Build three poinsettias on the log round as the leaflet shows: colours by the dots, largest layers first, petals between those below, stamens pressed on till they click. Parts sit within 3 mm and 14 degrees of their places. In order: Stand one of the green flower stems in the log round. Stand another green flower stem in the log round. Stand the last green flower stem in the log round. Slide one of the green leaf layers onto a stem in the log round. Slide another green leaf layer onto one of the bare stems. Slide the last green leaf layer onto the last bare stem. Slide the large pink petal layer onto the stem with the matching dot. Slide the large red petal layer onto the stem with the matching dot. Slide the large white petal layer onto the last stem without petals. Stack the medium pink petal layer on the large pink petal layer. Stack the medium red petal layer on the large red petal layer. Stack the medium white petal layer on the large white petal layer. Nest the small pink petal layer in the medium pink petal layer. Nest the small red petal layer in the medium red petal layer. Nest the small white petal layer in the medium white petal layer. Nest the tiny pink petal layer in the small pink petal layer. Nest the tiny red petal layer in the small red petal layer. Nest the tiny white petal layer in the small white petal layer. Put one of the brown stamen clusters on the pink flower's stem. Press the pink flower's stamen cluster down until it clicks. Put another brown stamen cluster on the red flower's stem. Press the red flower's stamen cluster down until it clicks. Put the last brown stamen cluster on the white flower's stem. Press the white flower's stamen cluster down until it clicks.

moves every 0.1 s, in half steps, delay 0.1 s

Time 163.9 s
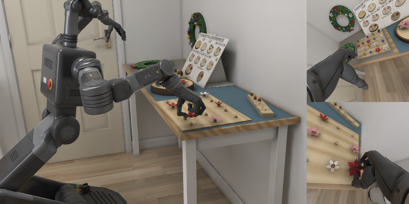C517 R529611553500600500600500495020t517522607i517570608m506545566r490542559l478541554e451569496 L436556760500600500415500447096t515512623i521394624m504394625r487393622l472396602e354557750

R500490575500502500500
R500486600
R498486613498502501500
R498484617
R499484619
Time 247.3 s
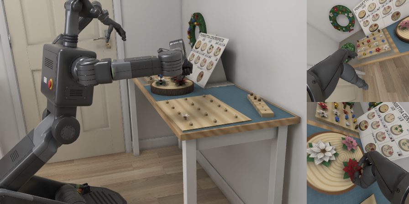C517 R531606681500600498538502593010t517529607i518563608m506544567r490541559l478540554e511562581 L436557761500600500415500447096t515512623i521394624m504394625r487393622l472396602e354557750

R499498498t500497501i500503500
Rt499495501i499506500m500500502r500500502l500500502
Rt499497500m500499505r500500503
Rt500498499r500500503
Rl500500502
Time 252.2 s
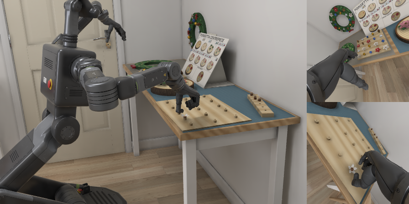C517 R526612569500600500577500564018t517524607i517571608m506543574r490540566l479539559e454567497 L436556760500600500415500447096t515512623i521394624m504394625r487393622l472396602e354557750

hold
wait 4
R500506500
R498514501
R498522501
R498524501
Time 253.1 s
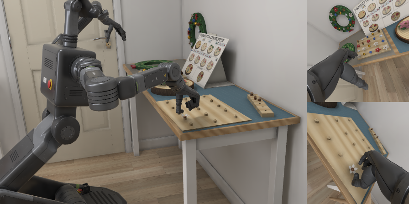C517 R526614569500600500577500564018t517524607i517571608m506543574r490540566l479539559e454567497 L436556760500600500415500447096t515512623i521394624m504394625r487393622l472396602e354557750

R500524500
R500518500
hold
hold
hold
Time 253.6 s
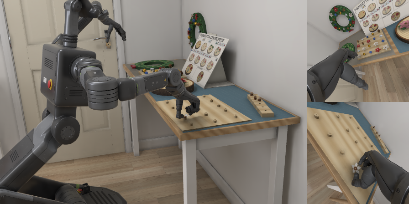C517 R526618569499600500577500564018t517524607i517571608m506543574r490540566l479539559e454567497 L436556760500600500415500447096t515512623i521394624m504394625r487393622l472396602e354557750

Rt501506500i501494500
R499500498t500511500i501489500
Rt500502499i500498499m500500499
Rt499496500i500499500m500501500
Rt500497499i501497499m500500499
Rt500500499i501495499m500500497r500500497l500500498
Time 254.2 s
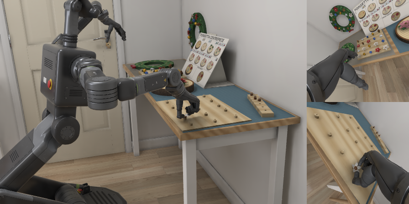C517 R526618569500600500577500564012t517528606i517566608m506543574r490540566l479539559e454567497 L436556760500600500415500447096t515512623i521394624m504394625r487393622l472396602e354557750

hold
R498498501t500503499i500496498m500500497r500500497l500500497
R498494501i500497499m500500497r500500497
R498490501i500497499m500500497l500501498
R500484500m500500497r500501498l500501498
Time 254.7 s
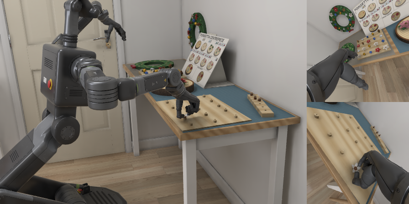C517 R526618569499600500577500564010t517528606i518563608m506544569r491540562l479539556e454567497 L436556760500600500415500447096t515512623i521394624m504394625r487393622l472396602e354557750

R500478500
R500472500r499501498
R499470498
R497476499
R498486501
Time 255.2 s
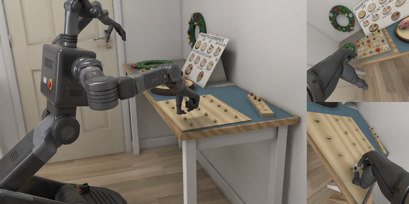C517 R526613569500600500577500564010t517528606i518563608m507544567r490541559l478540554e454567497 L436556760500600500415500447096t515512623i521394624m504394625r487393622l472396602e354557750

R500494500
hold
hold
R497498511
R496496525500498500500
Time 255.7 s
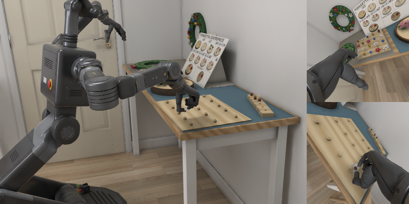C517 R526612569500600500577500564010t517528606i518563608m507544567r490541559l478540554e454567497 L436556760500600500415500447096t515512623i521394624m504394625r487393622l472396602e354557750

R489492551499496498500
R487490571499494498500
R481488595500490500500
R481486606500488500500
R479484615500488500500
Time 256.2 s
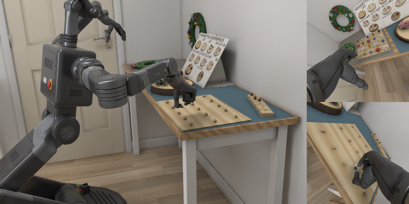C517 R524610582500600500574500567010t517528606i518563608m507544567r490541559l478540554e463566500 L436556760500600500415500447096t515512623i521394624m504394625r487393622l472396602e354557750

R478484613500488500500
R478484613500486500500
R479484615502486499500e590490576
R480484614502486499500
R479484612501486497500
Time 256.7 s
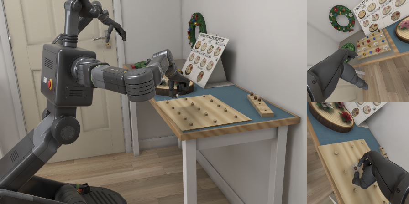C517 R519607612500600500566500575010t517528606i518563608m507544567r490541559l478540554e489564519 L436556760500600500415500447096t515512623i521394624m504394625r487393622l472396602e354557750

R478486610500484500500
R477484611500484500500
R478482613500484500500e560484604
R477484611501486497500e550482607
R478484610501486497500e542484609
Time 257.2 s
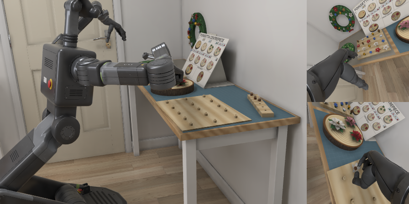C517 R514603640500600499555501583010t517528606i518563608m507544567r490541559l478540554e505561543 L436557760500600500415499447096t515512623i521394624m504394625r487393622l472396602e354557750

R479484612502486499500e534488611
R479484612500486500500e527488611
R478484610502486499500e518488611
R477486608502488499500e510490613
R480484609502488499500e502490608
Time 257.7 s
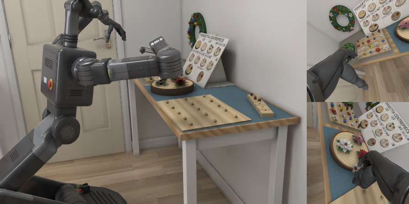C517 R510600664501600499546501589010t517528606i518563608m507544567r490541559l478540554e511559565 L436557761500600500415500447096t515512623i521394624m504394625r487393622l472396602e354557750

R481484602502490499500
R484486587502492499500
R487490560502494499500
R492492539
R495496516
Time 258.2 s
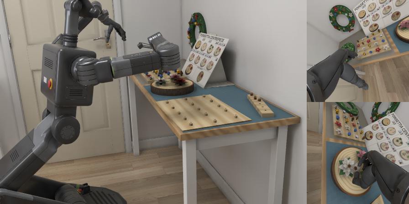C517 R506598687501600499539501592010t517528606i518563608m507544567r490541559l478540554e510557587 L436557761500600500415499447096t515512623i521394624m504394625r487393622l472396602e354557750

hold
hold
hold
hold
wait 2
R500496496
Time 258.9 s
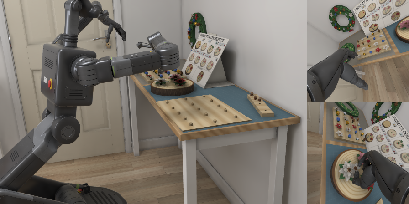C517 R505597690502600499539500592010t517528606i518563608m507544567r490541559l478540554e510557590 L436557761500600500415500447096t515512623i521394624m504394625r487393622l472396602e354557750

hold
hold
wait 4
R497506499
R494514501497498499500
R494522501
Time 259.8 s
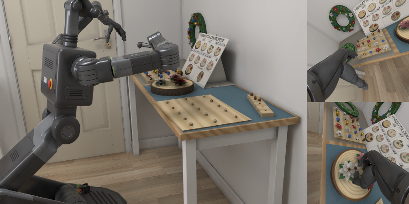C517 R505597690502600500539500592010t517528606i518563608m507544567r490541559l478540554e510557590 L436557761500600500415500447096t515512623i521394624m504394625r487393622l472396602e354557750

R496520500
R496518497
R496514497
R498512496
R501508497
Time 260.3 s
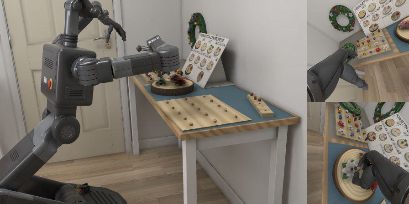C517 R504603690502600498538501593010t517528606i518563608m507544567r490541559l478540554e510560591 L436557760500600500415500447096t515512623i521394624m504394625r487393622l472396602e354557750

R501504497
hold
hold
R499494498
R499488498
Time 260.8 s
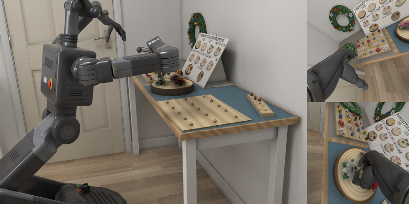C517 R504604690502600498538501593010t517528606i518563608m507544567r490541559l478540554e510560591 L436557760500600500415500447096t515512623i521394624m504394625r487393622l472396602e354557750

R501474497e498482501
R504466495
R504466495
R504476495
hold
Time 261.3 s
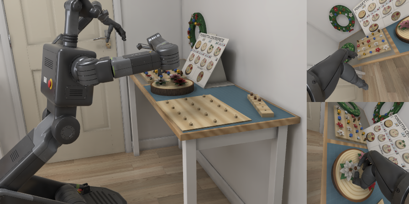C517 R505598690502600498538501593010t517528606i518563608m507544567r490541559l478540554e510557590 L436557760500600500415500447096t515512623i521394624m504394625r487393622l472396602e354557750

R501494497
R499496498
hold
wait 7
R497504499498500496500
R495512498498500492500
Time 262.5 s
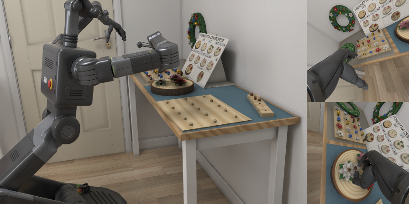C517 R505597690502600498538501593010t517528606i518563608m507544567r490541559l478540554e510556591 L436557760500600500415500447096t515512623i521394624m504394625r487393622l472396602e354557750

R493518499497500490500
R495518498497500490500
R495518498
R496518497
R498516496
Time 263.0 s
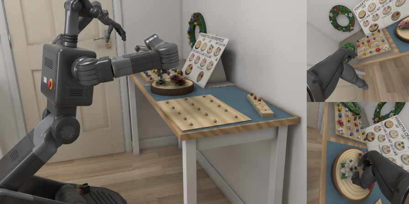C517 R504602690508600496538501593010t517528606i518563608m507544567r490541559l478540554e509557592 L436557761500600500415500447096t515512623i521394624m504394625r487393622l472396602e354557750

R501510497
R501504497
hold
hold
R501498497
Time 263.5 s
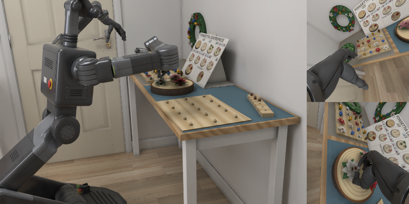C517 R504603690508600496538501592010t517528606i518563608m507544567r490541559l478540554e509558592 L436557760500600500415500447096t515512623i521394624m504394625r487393622l472396602e354557750

R501494497
R501498497
R501500497
hold
R499500498
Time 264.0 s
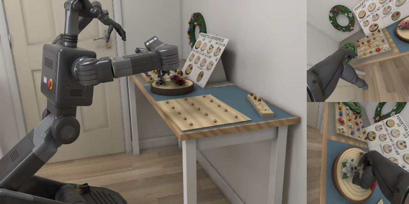C517 R505604690508600496538501592010t517528606i518563608m507544567r490541559l478540554e510558592 L436557761500600500415499447096t515512623i521394624m504394625r487393622l472396602e354557750

hold
hold
hold
R498502496
R498506496
R500510496
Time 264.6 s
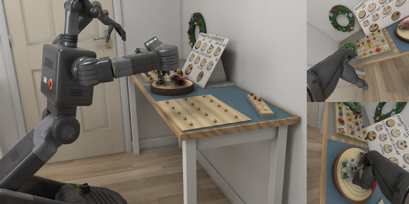C517 R504604690508600496538501592010t517528606i518563608m507544567r490541559l478540554e510559592 L436557761500600500415500447096t515512623i521394624m504394625r487393622l472396602e354557750

R501508497t499501499r500501500
Rt499500500i500499500r500501500
Rt500499500i500501500r500499500
Rt500498500i500502500r500499500
Rt501497501i500503500
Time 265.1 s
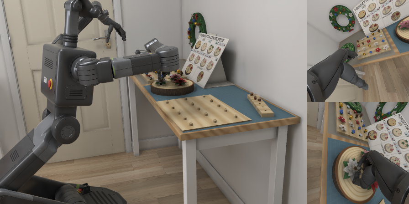C517 R505606690508600496538501592010t516528606i518563608m507544567r490541559l478540554e510560592 L436557761500600500415500447096t515512623i521394624m504394625r487393622l472396602e354557750

Rt500496500i499506500m500500502r500500502l500500502
Rt500498500m500500505
Rm500500505l500500503
Rm500500504r500500502
Rm500500503r500500502
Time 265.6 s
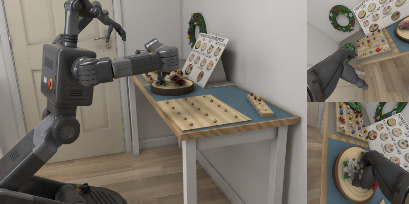C517 R505606690508600496538501592017t517524606i517569608m507543571r490541561l478540556e510560592 L436557761500600500415500447096t515512623i521394624m504394625r487393622l472396602e354557750

Rr500500502l500500501
Rr500500502
Rr500500502l501500501
Rr500500502
R499496498r500500502
R499490498l500499501
R499482498
R501472497
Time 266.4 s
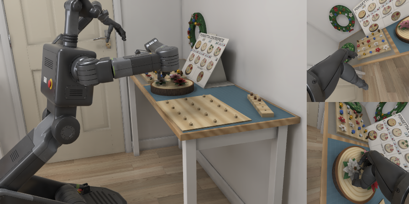C517 R504606690508600496538501592017t517524606i517570608m506543574r490540566l479540559e510560592 L436557761500600500415500447096t515512623i521394624m504394625r487393622l472396602e354557750

R500460496e496474502
R500448496
R498446496
R499458498
R499474498
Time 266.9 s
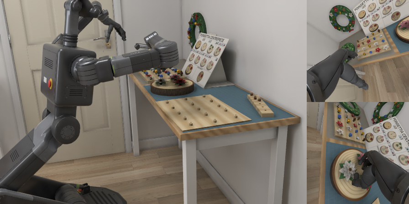C517 R504595690508600496538501592017t517524606i517570608m506543574r490540566l478539559e509553592 L436557760500600500415500447096t515512623i521394624m504394625r487393622l472396602e354557750

R501488497
hold
hold
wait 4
B504499500
B515496500
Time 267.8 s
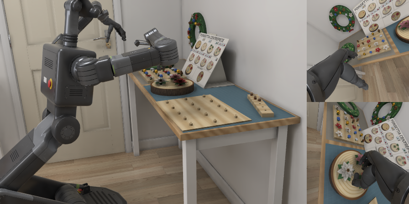C517 R505593690508600496538501592017t517524606i517570608m506543574r490540566l478539559e509553592 L436557761500600500415500447096t515512623i521394624m504394625r487393622l472396602e355557750

B529491500
B540488500
B545487500
B543488500
B532490500
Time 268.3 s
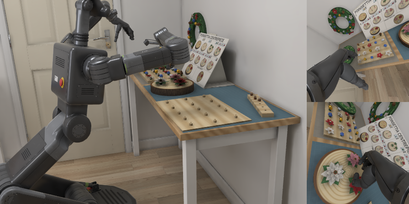C517 R522594695508600496538501592017t517524606i517570608m506543574r490540566l478539559e528553598 L454557765499600500415499447096t515512623i521394624m504394625r487393622l472396602e374557755

B516495500
hold
hold
hold
hold
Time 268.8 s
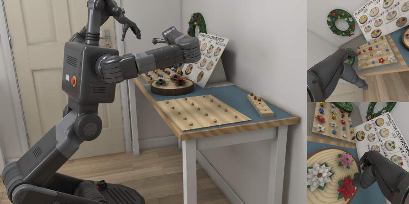C517 R527592696509600496538500593017t517524606i517570608m506543574r490540566l478539559e532552598 L459556766500600500415500447096t515512623i521394624m504394625r487393622l472396602e377557756

hold
hold
hold
hold
hold
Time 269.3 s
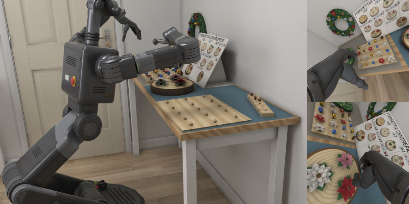C517 R528593697508600496538501592017t517524606i517570608m506543574r490540566l478539559e532553599 L460557767500600500415500447096t515512623i521394624m504394625r487393622l472396602e377557756

hold
R509500491500502500500t500501500i500498500
R520502478500504500500
R541504459501508502500t501504499i501496498m500500499r500500498l501500499
R558508443503510501500t500502500i500499500m499500500r500499500l501500500
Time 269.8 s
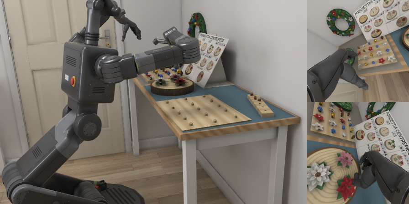C517 R530594694508600495540501592015t517525606i517568608m506543574r490540566l478539559e533554595 L460557767500600499415500447096t515512623i521394624m504394625r487393622l472396602e378557756

R576510431503514501500t500502499i500497499m500500499r500500499
R585514421501516502500t500500501i500499501m500500501r500500501l500500501e507512425
R589514417501520502500t500501500i500498500
R589514417501520502500t501504499i501496499m500500498r500500498l500500498
R589514417503522501500t500501500i500500501m500501500r500501500l500499500
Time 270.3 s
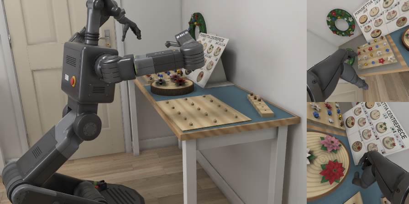C517 R549597677506600496551500586011t517528606i518565607m506543574r490540566l479539560e534557577 L460557767500600500415500447096t515512623i521394624m504394625r487393622l472396602e377556756

R590514419504522503500i500501501m500500501r500500501
R591514416504522503500r500500501l500500501e494510444
R589514417502522504500
R589512417501524502500
R588512420503524501500
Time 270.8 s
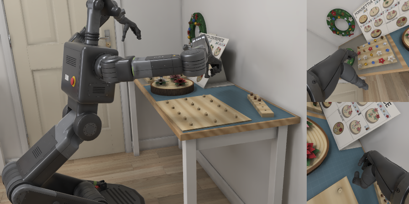C517 R569601660503600497565500576010t517529606i518565608m506543575r490540566l478539559e533560565 L460557767500600500415499447096t515512623i521394624m504394625r487393622l472396602e377557756

R590514419503522501500
R589516417503522501500e494508472
R583514422501524502500e493504479
R577512428503526501500e498504488
R577514428503522501500e498508492
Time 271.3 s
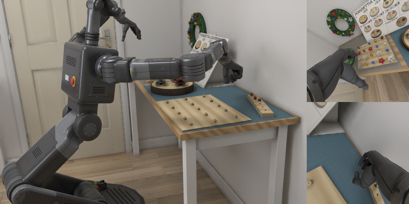C517 R590604640501600499578500563010t517529606i518565608m506543575r490540566l478539559e531563557 L460557767500600500415500447096t515512623i521394624m504394625r487393622l472396602e377557756

R581520423501516502500e501512497
R580520426501512502500e498512501
R571524434500510500500e502512508
R552516453502508499500
R531510469
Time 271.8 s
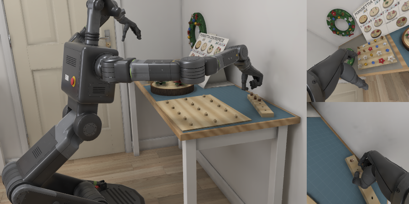C517 R610610622499600500586501551010t517529606i518565608m506543575r490540566l478539559e531565557 L460556767500600500415500447096t515512623i521394624m504394625r487393622l472396602e377556756

R513502486
hold
R499498498
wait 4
R498498501
hold
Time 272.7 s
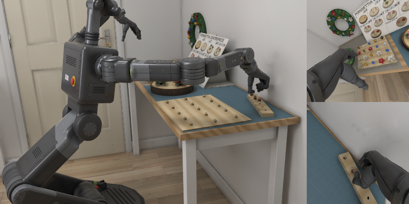C517 R613611619500600500587500549010t517529606i518565608m506543575r490540566l478539559e531566557 L460557767500600500415500447096t515512623i521394624m504394625r487393622l472396602e377556756

R498496501
hold
hold
R497498499
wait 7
R499506498
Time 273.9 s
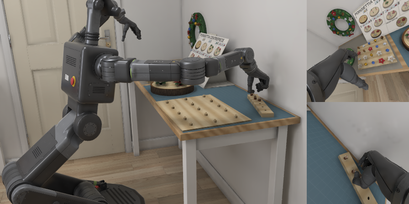C517 R613611620500600500587500550010t517529606i518565608m506543575r490540566l478539559e531566557 L460557767500600500415500447096t515512623i521394624m504394625r487393622l472396602e377556756

R499514498500502500500
R496522497
R497524499
R497522499
R499518498
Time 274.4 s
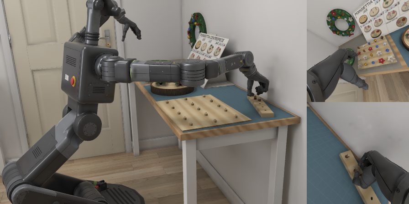C517 R613616620500600500587500549010t517529606i518565608m506543575r490540566l478539559e531568557 L460557767500600500415500447096t515512623i521394624m504394625r487393622l472396602e377556756

hold
R499502498
hold
Rt500505500i500495499
hold
Ri500495500
